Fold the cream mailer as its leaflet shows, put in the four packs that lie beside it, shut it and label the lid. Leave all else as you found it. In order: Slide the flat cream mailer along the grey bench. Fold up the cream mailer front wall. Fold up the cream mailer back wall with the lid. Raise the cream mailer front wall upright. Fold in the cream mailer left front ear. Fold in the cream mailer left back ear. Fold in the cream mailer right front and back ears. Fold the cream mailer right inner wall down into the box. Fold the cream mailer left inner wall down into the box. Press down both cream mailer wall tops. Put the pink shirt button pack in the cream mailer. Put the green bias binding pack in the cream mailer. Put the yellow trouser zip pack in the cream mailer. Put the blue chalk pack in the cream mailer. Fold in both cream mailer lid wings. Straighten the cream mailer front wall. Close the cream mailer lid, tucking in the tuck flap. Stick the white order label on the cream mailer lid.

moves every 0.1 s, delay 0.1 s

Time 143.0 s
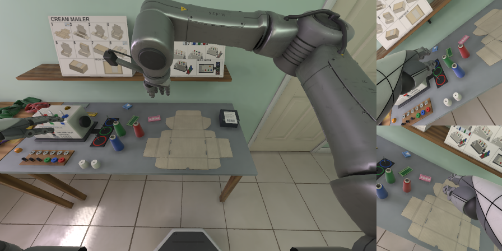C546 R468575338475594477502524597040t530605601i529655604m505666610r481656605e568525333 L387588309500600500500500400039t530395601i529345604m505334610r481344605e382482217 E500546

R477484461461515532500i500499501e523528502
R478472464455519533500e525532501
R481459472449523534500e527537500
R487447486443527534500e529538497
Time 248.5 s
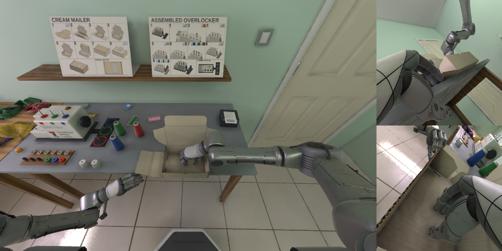C546 R503669342500599510400499503031t515526634i525572635m507574636r489575631e609601308 L434680320576544549453588495054t513484634i525414636m506414635r489414631e365609257 E500546

L511455507495509508500
Ri501509502 L518457509495510510500e483455515
Rt500501500 L524459512493510511500e488457520
Ri501510502 L529462514489509514500
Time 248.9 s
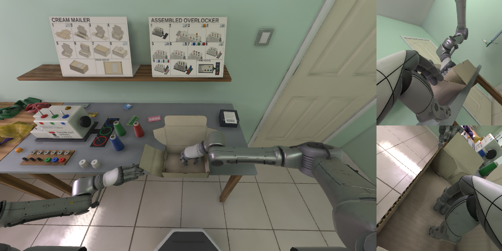C546 R504669342499599510400499503031t515527634i525573635m507574636r489575631e609601308 L439663322574557535441580496053t513484634i525414636m507415635r489414631e355591261 E500546

Rt500501500 L532466513487509517500
L535470514488512519500
Ri501510502 L531477513490513516500
Ri501511503 L517487509495508509500
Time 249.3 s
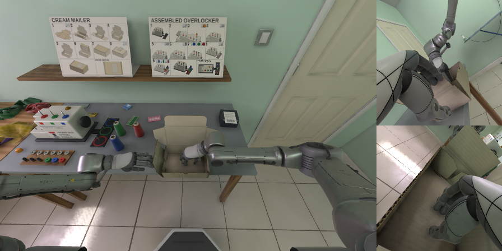C546 R503669342499599510400499503031t515527634i525573635m507574636r489575631e609601308 L452651327561578514422563494053t513484634i525414636m506415635r489414631e354575272 E500546

L506495503498503503500m500498500
hold
Ri501512502
L505499506500501499500t500501500i500499500
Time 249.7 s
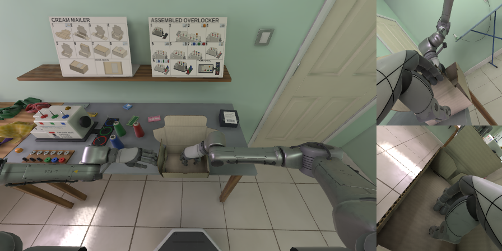C546 R503669342499599510400498503031t515527634i525572635m507574636r489575631e609601307 L454649328558581508419558495053t513484634i525414636m506414635r489414631e356570279 E500546

Ri501513502 L517499520498505498500
Ri501513502 L528501531497507499500t500499500i500501500m500501500r500501500
L534506530497506503500t500499500i500501500
Ri501514503 L533512521498504509500t500497500i500503500m500503500r500503500
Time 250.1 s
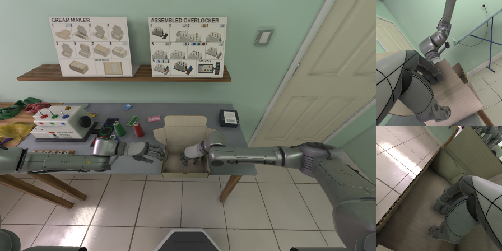C546 R503669342499599510400499503031t515527634i525573635m507574636r489575631e609601307 L462649336560580502420560499053t513484634i525416635m507414635r489414631e361572288 E500546

L528519512499502517500t500497500i500501500m500501500
L522522506500500525500t501491500i500504500m500502500r500506500
Ri501515502 L514522502501499531500t501484498i499509499m500503500r500506500
Ri501516502 L507521500501500532500t501488498i499507499r500505500
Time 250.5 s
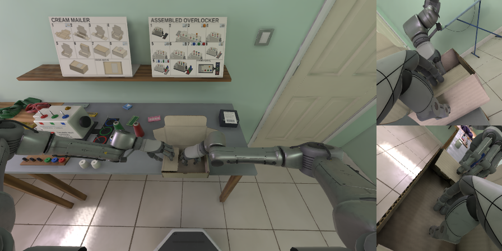C546 R503669341498599510400498503031t515527634i525573635m507574636r489575631e609601307 L472659340531595499405531500040t514476634i525421635m507417635r489420631e375566308 E500546

L499524500500500528500t499499500i500502500m500501500
L495524501500500521500t499501500
Rt500499501i501516502 L495515501500500512500t499499500i500503500m500503500r500503500
Lt500497500r500504500
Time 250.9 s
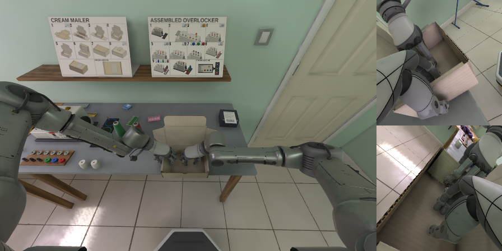C546 R503669341498599510400498503030t515528634i525574635m507574636r489575631e608601307 L469667341502600500400502500037t515474633i525422635m507419635r489422631e386556319 E500546

Lt500497500r500504500
Rt500497501 Lt500496499i500505499m500503499r500504500
Lt500495499i500506499m500503500r500502500
Lt500494499i500507499m500503500
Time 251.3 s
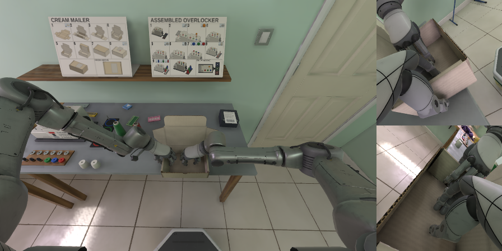C546 R503669341499599510400499503030t515529634i525574635m507574636r489575631e609601307 L469667340500600500400500500029t515469633i525425635m507423634r489426632e389555321 E500546

Rt499496500 Lt500494499i499507499m500503500r500502499
Lt500494499i499508499m500503500
Lt500493498i499509498m500504499
Rt499496500 Lt500496499i500505499m500502500r500501500
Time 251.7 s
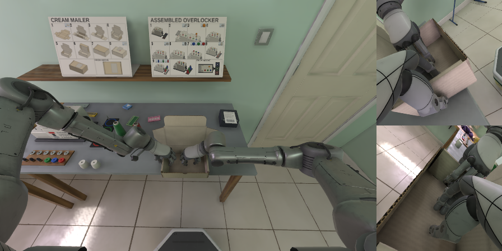C546 R503669341499599510400498503030t515528634i525574635m507574636r489575631e609601307 L469667340500600500400500500022t516465632i524427635m507426635r489427631e389555321 E500546

Ri501516502 L499498500t500500499i500500499m500499500r500500501
Rt499495501 L499497500t500501500i500499500r500499500
Lt500502500i500499500m500498500r500498500
R502513499i501517502 Li500499500
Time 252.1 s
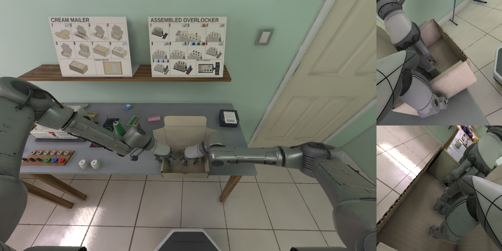C546 R503669341498599510400498503031t515528634i525574635m507574636r489575631e609601307 L469667340500600500400500500024t516465632i525425635m507425635r489426631e389554321 E500546

Lt499506502r500501500
Lt500502502r500505500
Li500499500
Rt499494501 Lt500497500r500499500
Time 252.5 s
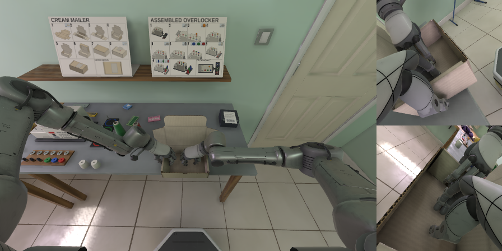C546 R503669341499599510400498503030t515528634i525574635m507574636r489575631e609601307 L469667340500600499400500500030t515469634i525424635m507423635r489426632e389554321 E500546

Ri502517502 Lt501496500r500499499
Ri502518502
Lt500497500
Lt500497500
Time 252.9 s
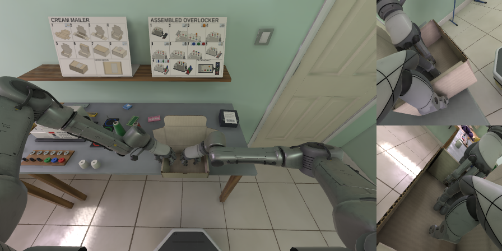C546 R503669341499599510400498503030t515528634i525574635m507574636r489575631e609601307 L469667340500600500400500500026t516465634i525423635m507423635r489425631e389554321 E500546

Lr500500501
Rt499493501 L499499500t500498499i500502500r501500500
L499498500t501487495i499508498m500504499r500502499
Ri502519502 L499497500t502476491i499515497m500508498r500505499
L499496500t503473489i499516496m500510497
Rt499493501 L500496500t502475489i499514496
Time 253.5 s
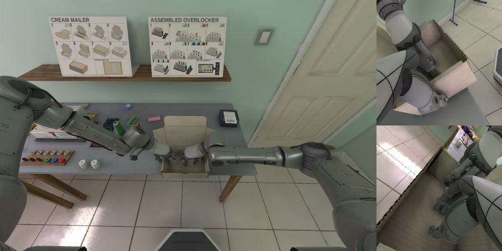C546 R503669341499599510400499503030t515528634i525574635m507574636r489575631e609601307 L469666340500600499400500500020t517461633i525426635m507425635r489426631e389553321 E500546

Lt502475489i498514496m499508498r500504499
Rt499492501 Lt502475489i498513496m499507498r500504499
Ri502520502 Lt502475489
Lt502475489i499511497m500505498
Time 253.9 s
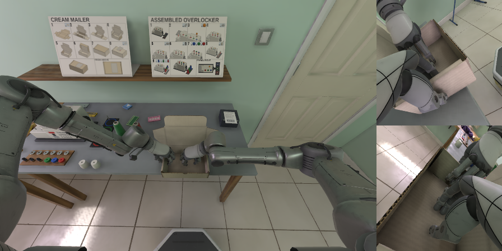C546 R504669341499599510400499503031t515527634i525574635m507574636r489575631e609601307 L468666340500600499400500500012t517459633i524431634m506430634r489430630e389553320 E500546

Lt501475489m500505499r500502500
Lt501475489i499510497
Ri502521502 Lt501474489i499511497m500505499r500502500
Lt501474489r500502500
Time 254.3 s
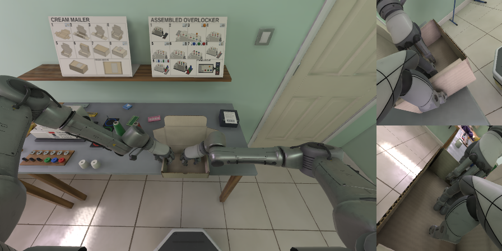C546 R504669341499599510400499503031t515527634i525573635m507574636r489575631e609601307 L468666340500600499400500500009t517457633i524433634m506432634r489431630e389553320 E500546

Lt501474488m500505498r500502500
Lt501474488i499510497r500502500
Rt499492501 Lt501473488m500504499r500502500
Lt500473487r500502500
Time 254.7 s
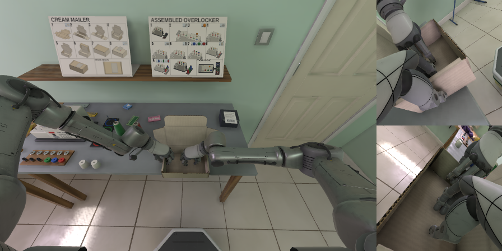C546 R504669341499599510400499503031t515527634i525573635m507574636r489575631e609601307 L468666340500600500400500500005t518456633i524436634m506435633r489434630e389553320 E500546

R502509498t498490501i501523502m500502500r500502500 Lt500476489i500507497
R502489494t498486501i501528501m500506500r500505500 L504498499t499479491i500506498m500501500
R500466488499501498500t497484500i501532500m500509500r500508500 L504500499t498481492i500504499
R494450480495501498500t499492499i500512498m500511500r500510500 Lt498484493r500502499
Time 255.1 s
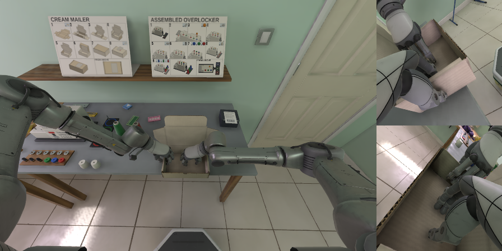C546 R504666339500600510400500504055t513516635i526596637m507578636r489579631e611599306 L469666340500600499400500500004t518455633i525434634m507434634r489434631e389553320 E500546

R489449473489502497500i499495499m500511500r500511500 Lt497486494
R482457470484503497500i499489500r500508500 L499500498t497486494
R476467471482503497500i500491500r500505500 Lt497487495
R465484478488502498500 L500503500t496487495
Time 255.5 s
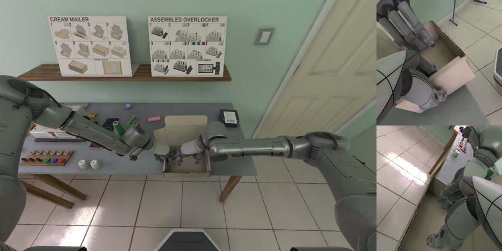C546 R499647328504600493400504507065t512511634i525594635m507590636r489590631e606591314 L469666340500600499400500500005t518454633i525433635m507433634r489434631e389553320 E500546

R458500487i500498500 L500504500t496487495i499506498
R459513493 L500504499t496487495r500501500
R467519497 Lt496488495
R482519499 Lt495488496i500505499
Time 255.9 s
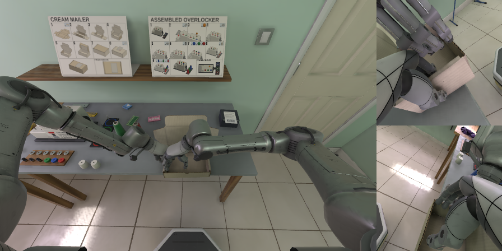C546 R483648323505599486400506507064t512511634i525591635m507591636r489592631e591597319 L469667340500600499400500500005t518455633i524434634m507434634r489434631e389554320 E500546

R494515499 Lt495488496
R501515499500500500500m500506501 Lt495488496r500502499
R503519499m499508502 Lt495488495
R503518499m499510503 L500503500500500500500t494488495
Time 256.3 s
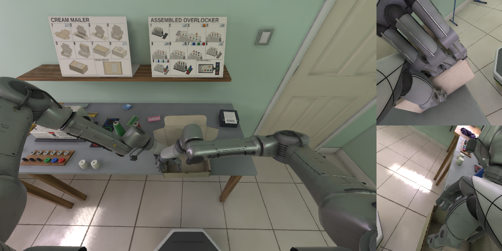C546 R478652324502599488400503507061t512511634i525591635m507584633r489590630e589600318 L469667341500600500400500500005t518455633i525434635m507434634r489434631e388554321 E500546

R500500501500500500500t500501500i500499500r499501502 L500500501t494488495
Rm498512504 Lt494489495
Rm499512504r500500502 Lt494488495
Rm499510503r501500500 Lt494488495
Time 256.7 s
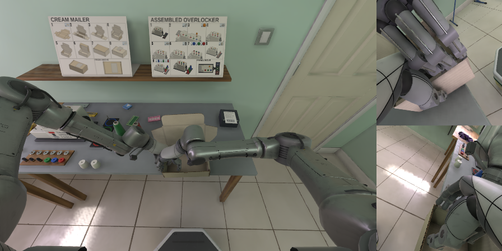C546 R478651324500599489400500507062t512511634i525590635m507588634r488591631e590600317 L469666340501600499400501500005t518455633i525434635m507433634r489434631e389554320 E500546

Lt494488496i499504499m500502500
Rm499509502r500500499 Lt494487495
R503496498498500497500t500499500i500501500 Lt496475489i498510496m500505498r500503499
R506486496497501495500t500501500i500499500m499505501r500499500 Lt498472487i499512495m500506497
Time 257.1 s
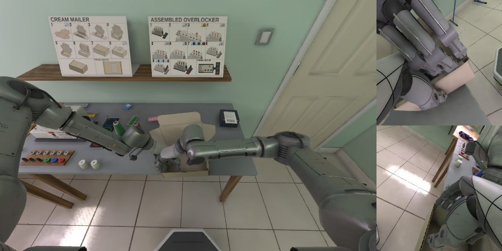C546 R478651324500599488400501507064t512511634i525590635m506592636r489591631e590600318 L469666340501600500400501500006t518456633i525434635m507434635r489434630e389554320 E500546

R520481498500500496500t501504500i500496500m501495499r500496500 Lt498487495i500505498m500503499r500502500
R539483503505499499500t501505500i500495500m501490498r500495500 Lt499503501i500501500m499500500r500501500
R552487506507498501500t501505500i500495500m501490499r500495500 Li499501500m499500500r500499500
R556489508508497502500t501504500i500495500m500494499r500495500 Lt499504501i500501500m500499500
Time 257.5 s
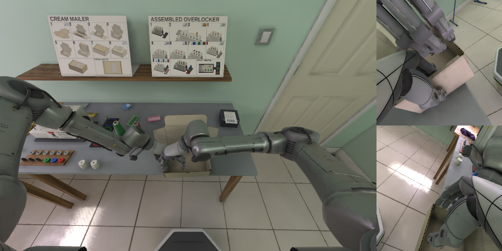C546 R490645324504600491400505507057t513515634i525586635m506589636r489587631e603592316 L469666340501600499400501500006t518455633i525432635m506433635r489434631e389553319 E500546

R554493511t501503500i500495500m500495500r500495500 Li500500499r500498500
R553497514500498500500t501503500m500495500 Lt500503500i500498500m501498500r500497500
R552500516495498498500t500501500i500499500m500499500 L499486498t499507500i500494500m500494500r500494500
R550503518493498497500t501510499i500494499m500497499 L500467498t498513500i500489501m500491500r500491500
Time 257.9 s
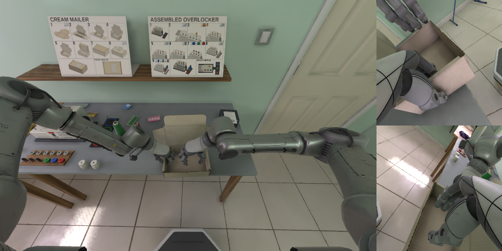C546 R511642329502600496400503504047t513519634i525581635m507583635r489582631e621582308 L469666340500600499400500500012t517459634i525431635m507431635r489431631e388552319 E500546

R546507517493498497500t500501500i500499500m500498500 L500454497t497516500i500488500m500489500r500489500
R542512515493499498500t500504500i500498500m500498500 L500453497t499506500i500499500m500499500r500499500
R529510510495499498500t499497500i500503500 L493465495494500502500t499503500i500501500m500500501r500500501
R512505504t500498500i500502500 L483482492487500506500t499503500i500498500m500498500r500498500
